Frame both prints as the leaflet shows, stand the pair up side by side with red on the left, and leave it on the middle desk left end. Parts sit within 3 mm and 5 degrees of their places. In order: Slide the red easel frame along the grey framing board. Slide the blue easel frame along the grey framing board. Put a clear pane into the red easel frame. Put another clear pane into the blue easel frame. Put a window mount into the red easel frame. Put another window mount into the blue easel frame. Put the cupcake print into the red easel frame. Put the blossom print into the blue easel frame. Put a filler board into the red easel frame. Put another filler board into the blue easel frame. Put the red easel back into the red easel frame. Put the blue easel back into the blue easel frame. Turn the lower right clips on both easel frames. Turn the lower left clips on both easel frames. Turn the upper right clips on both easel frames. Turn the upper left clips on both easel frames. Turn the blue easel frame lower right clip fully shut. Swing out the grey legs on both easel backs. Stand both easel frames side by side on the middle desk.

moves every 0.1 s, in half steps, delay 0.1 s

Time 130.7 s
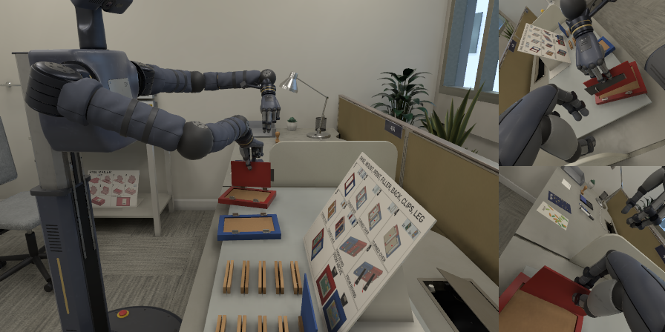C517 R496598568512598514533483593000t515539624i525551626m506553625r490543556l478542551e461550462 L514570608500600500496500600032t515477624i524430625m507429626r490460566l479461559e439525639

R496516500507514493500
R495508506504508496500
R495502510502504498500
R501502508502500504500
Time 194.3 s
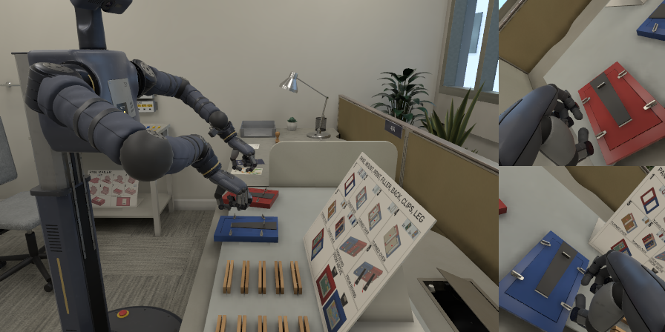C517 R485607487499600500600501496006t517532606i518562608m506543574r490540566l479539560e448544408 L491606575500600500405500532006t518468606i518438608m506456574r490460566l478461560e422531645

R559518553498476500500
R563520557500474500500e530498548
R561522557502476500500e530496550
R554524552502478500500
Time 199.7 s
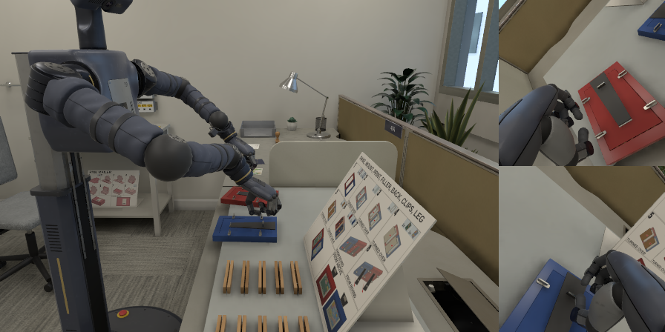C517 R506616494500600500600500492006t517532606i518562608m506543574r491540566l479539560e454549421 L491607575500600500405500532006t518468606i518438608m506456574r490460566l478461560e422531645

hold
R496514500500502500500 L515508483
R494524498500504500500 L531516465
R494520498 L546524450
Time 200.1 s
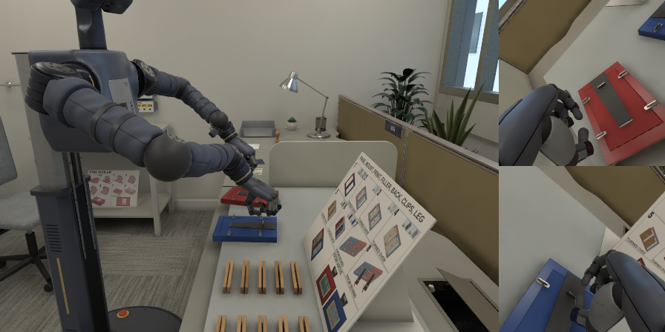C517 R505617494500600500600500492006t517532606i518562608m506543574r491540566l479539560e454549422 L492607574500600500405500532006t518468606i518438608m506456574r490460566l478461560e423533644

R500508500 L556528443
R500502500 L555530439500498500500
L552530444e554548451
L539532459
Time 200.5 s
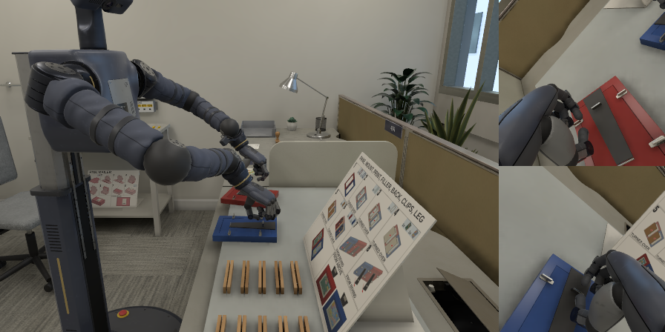C517 R505620494500600500600500490006t517532606i518562608m506543574r491540566l479539560e453551422 L503613563500600500405500532006t518468606i518438608m506456574r490460566l478461560e435546636

R500502500t500504500i500496500 L524534474t500496500i500504500
R500514500t500505500 L509538487t500495500i501505500
R498522500i500495500 L502534496
R498518500i500495500 L498522500i501505500
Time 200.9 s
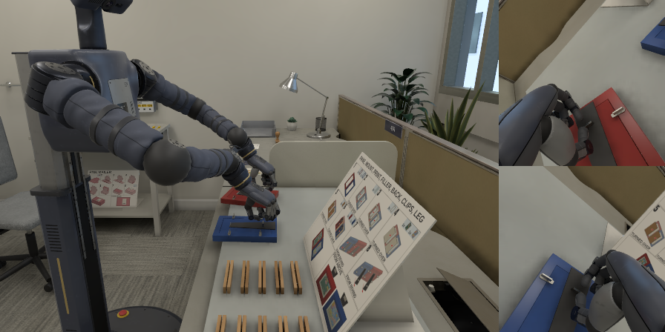C517 R505621494500600500600500490002t517534606i518559608m506543574r491540566l479539560e453552422 L509620557500600500405500531002t518466606i518441608m506456574r490460566l478461560e441553629

Ri500495500 Li500505500
Rt500501500i501495500 Lt500499500i500505500
Rt500502500i501495500 Lt500498500i499500500
Rt500503500i500501500 Lt500497500
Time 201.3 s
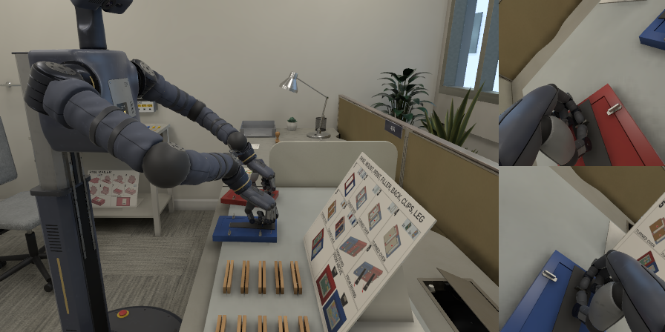C517 R505623494500600500600500490000t517537606i519555608m506543574r491540566l479539560e453553423 L509623557500600500405500531000t518463606i519446608m506456574r490460566l478461560e440554628

R500498500500500498500t500504500 L500498502t500496500
R498490500499500488500t501504498i501495497e502494496 L498490502495500490500t500497498i501505497m500500499
R496482500498500478500t502511492i503485490m500500497r500501498l500500498 L498482502492500481500t502489492i503514491m500501497r500500498l501500498
R492472501498500470500t503519485i505478484r500500497 L492474503490500471500t503482486i505521485r500500497
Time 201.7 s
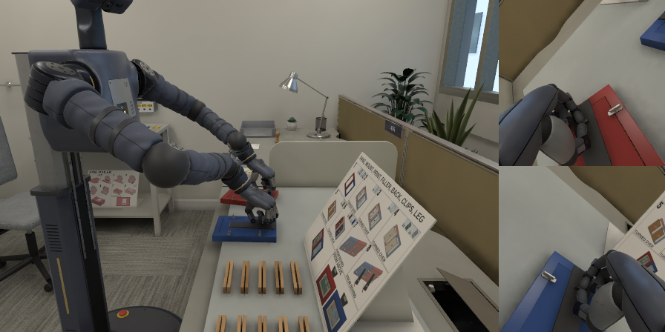C517 R505622494503600500599497490000t517539607i519555608m506543574r491540566l479539560e453552422 L509622557502600499405503531000t518460606i519445608m506456574r490460566l478461560e439554629

R488470503497500466500t504521484i505479483m500500497l501500497 L488470503489500467500t503479485i505521484m500500497l501500497
R486470503495500462500t504522483i505479483m500500497r499500497 L486468503489500465500i505521484m500500497r500500497l501500497
R484470501495500462500t504523483m500500497r500500497l501501497 L486470505487500463500t503478484i505521483m500500497r500500497
R482472501497500462500m500500497e494512500 L484472505487500463500m500500497l500500498
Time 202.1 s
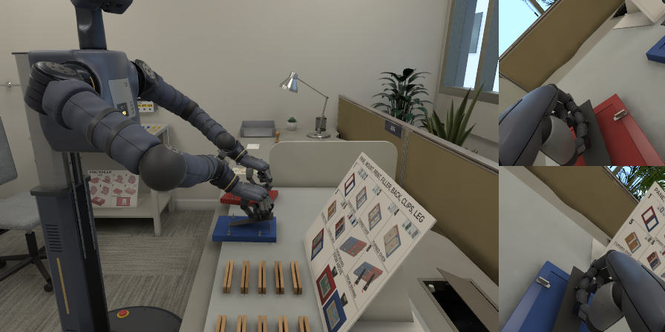C517 R504616494527596498596473491000t518539606i519553608m507543571r490540563l479539557e451554421 L508616557525596492408527530000t518461606i519447608m507456571r490460563l479461557e430554634

R480472502497500462500m500500497r500500497l500500498e494512504 L482472505489500463500m500500497r500500497l500500498
R480476504495500464500m500500497r500500497l500500498e495514508 L482474505489500467500
R482480503496500470500t503518488i504483488m500500498r500500498e495514508 L482480505490500471500t503482488i504517488m500500498
R486486503498500478500t501506496i501493496m500500501r500500501l500501500e497512506 L486486503492500479500t501494496i501506496m500500501r500500501
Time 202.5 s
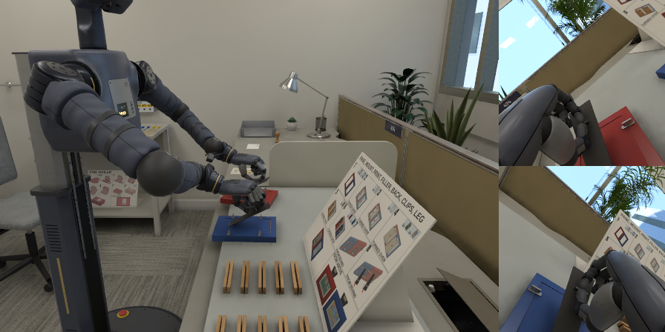C517 R501610494552585495585448492000t518539606i519553608m507544567r491540560l479540554e449557422 L505610558549586484419552526000t518461606i519447608m507456567r490460559l479461554e419556637

R492492501499500486500t500499500i500501500m500500502l500500501 L490490501495500484500t500501500i500499500l500500501
R496498500t500498500i500502500 Lt500502500i500498500
R498498498500500498500t500496500i500504500 Lt500504500i500496500
Rt500496500i500505500 Lt500505500i500496500
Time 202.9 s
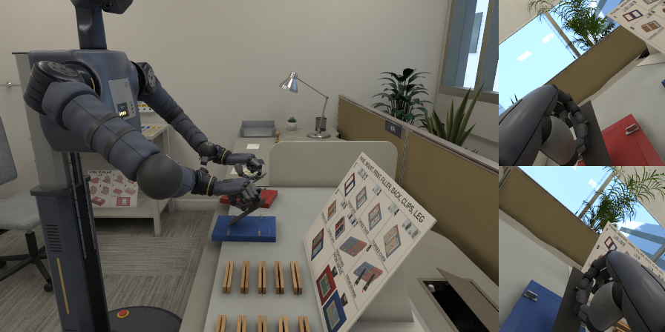C517 R499607495562579494578438492000t517538607i519553609m507543568r491540560l479540554e449559423 L503608558559578480425562524000t518462606i519446608m507456568r491460560l479461554e414558637

Ri499505500m500500502r500500502l500500502 Lt500504500i499495500m500500502r500500502l500500502
R494492500t500494501i499508500m500500505l501499503 L494492502t500506501i499492500m500500505l501501502
R486480501t500496500i499506499 L486480505t500504500r500500502l501501502
R476458502m500499503r500500502l500499502 L477458508m500501503r500500502l500500502
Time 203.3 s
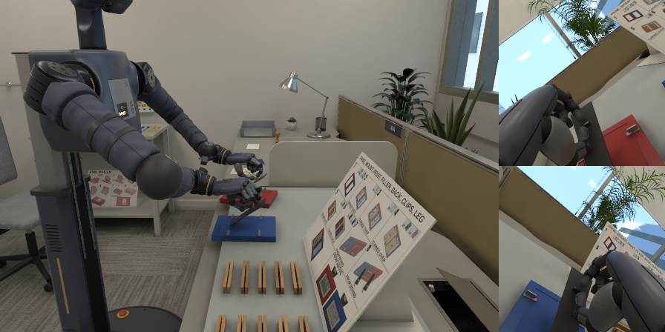C517 R499607495562578494578438492003t517533607i518560608m507543570r491540562l479540556e449559422 L503607558559578480425562524003t518467606i518440608m507457570r491460562l479461556e414558637

R470446502m499500502l500500502e508484495 L471446508m499500502r500500502l500500502
R480460502r499500502 L480460506i500500499
Rr499500502 L494486502r500500502l500500502
R500500500l500500501 Lm500500501
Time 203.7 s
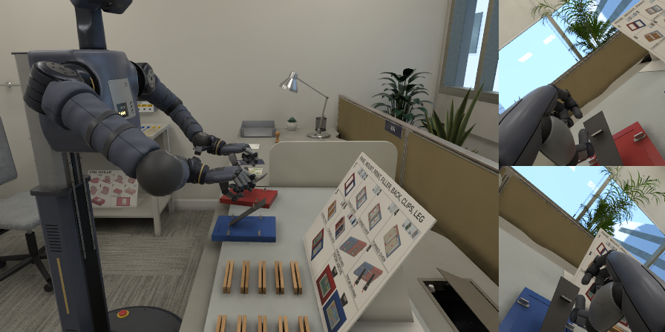C517 R494598495562578494578438492008t517531606i518564608m506543573r491540564l479539558e450556421 L498598560559578480425562524008t518470606i518436608m506457574r491460564l479462558e413550642

hold
Rr500501501 Li500500501r499499501
Lt500503504i499497505m500500504
L498500500t500514514i498483515m499496521
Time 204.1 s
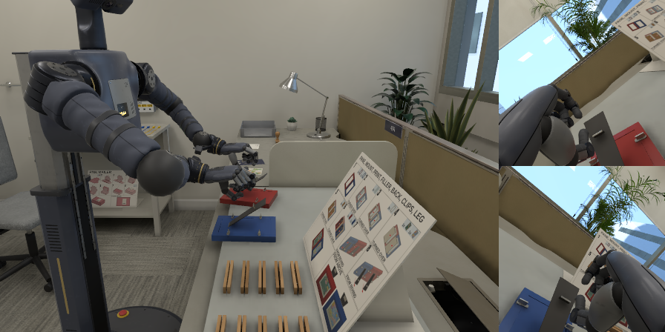C517 R494598495562578494578438492008t517530606i518564608m506543574r490540565l479539559e450556421 L498598560559578480425562524008t518470606i518436608m506457574r490460566l479461560e413550642

Lt501526518i500470517m498473543
Lt499535513i505467511m499448546
Lt499530504i504477502m500446529
Lt497517499i506488499m502460509
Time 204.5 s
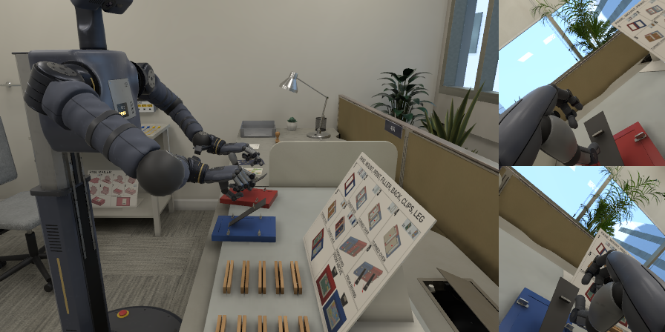C517 R494598495562578494578438492008t517530606i518564608m506543574r490540566l479539559e450556421 L498598560559578480425562524058t518494624i518407626m504435616r490460566l478461560e413549642

Lt498507498m502481500
hold
Li501499500
Rt500498504i499503506m500500504 Lm500499500
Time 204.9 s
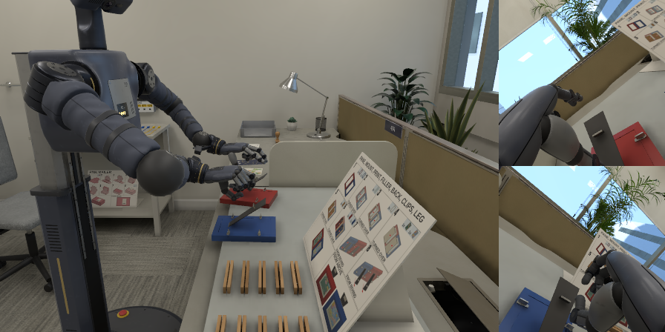C517 R494598495562578494578438492008t517530606i518564608m506543574r490540566l479539559e450556421 L498598560559578480425562524096t515511623i523396625m506395625r490460566l478461560e413549642

Rt501488513i498515515m500502518
Rt501475517i502530517m499521540
Rt499465513i504535510m499553546
Rt498470505i507526502m501554532
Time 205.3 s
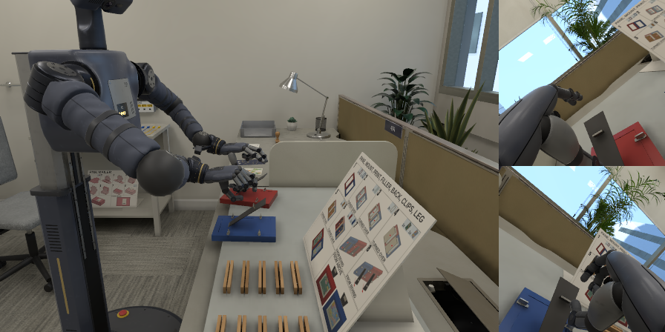C517 R494598495562578494578438492028t518519618i516579622m506545593r490540566l479539559e450556421 L498598560559578480425562524096t515512623i524394624m506394625r490460566l478461560e413549642

Ri505512499m502541513
Rt498491498i503504499m501521501
Rt499496499
Rm500505499
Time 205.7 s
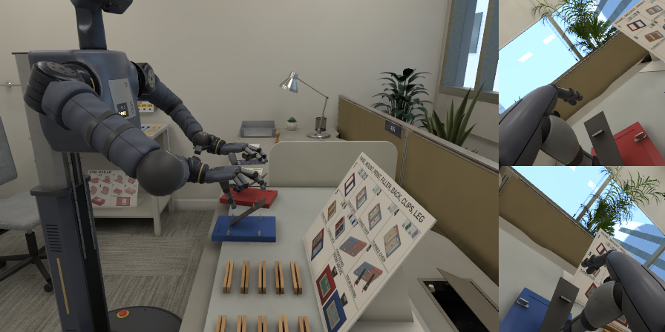C517 R494598495562578494578438492096t516490624i523605624m506602626r490540566l479539559e450556421 L498598560559578480425562524096t515512623i524394624m506394625r490460566l478461560e413549642

R498500500500500498500t500502501i501498501m500499500 L498500500t500498501i500502501m500502500
R486506501500496494500 L489504507500504494500
R472512500499492490500t500504501i500496501m500496500 L477510514497508488500t500495501i500505501m500504500e485480511
R466512499499488486500t500505502m500497500 L469514517495510486500t500494501i500501500m500501500
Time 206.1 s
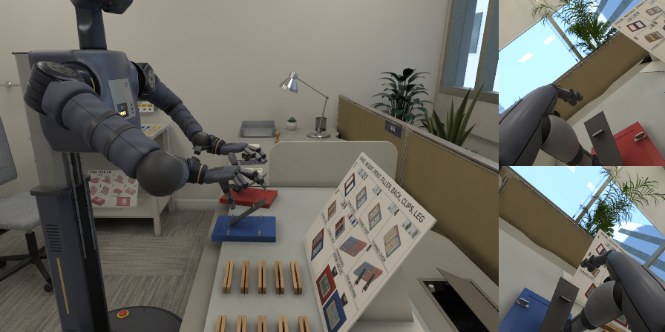C517 R493598495563577495577437493096t515489623i524603625m506605625r490540566l479539559e449557421 L497598561560577480427563525096t515511623i524396625m506395625r490460566l478461560e412549642

R466512497499488486500t500518504i499491502m500491501r500500498l500501498 L467514515495512488500t500484503i500504501m500506501r500500498l501499498
R466516497499490486500t500505501i500498500m500499500r500499500l501500500 L469514515495512488500t500497500i500500499m500505500r501500500l501500500
R466516499501490486500t500512502i500495501m500494500r500500498l500500499e471530484 L471514514495510486500t500497500i500499499
R468514499501488486500t500493498i501502499m500498499r500500501l500500501e458536479 L471514514495510486500i500497498m500503499r500500501l500500501
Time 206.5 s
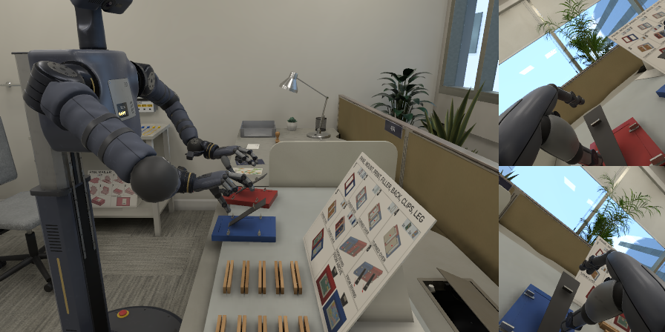C517 R486601495571571500571429500081t515501627i523596627m506598626r490540565l478539558e446560419 L491601564565571472435571528082t515499626i523404627m506400626r490460565l479461559e408544644

R466514499501488486500t499496498i500499499m500496500l500500501e456534478 L469514515493512489500t500498499i501500498m500504500
R466516499501488486500t500495498m500496500e458530481 L469514515493512489500i501503498m500505500
R468518499501490488500t500504499i500498499m500495500e460528483 L469518515493510489500t500492501i500497499m500505500r500500499l500500499
R470518496501490488500t500503500i500496500m500495500e467520487 L473518514493510489500t501475499i499506501m500513499r500500497l500500497
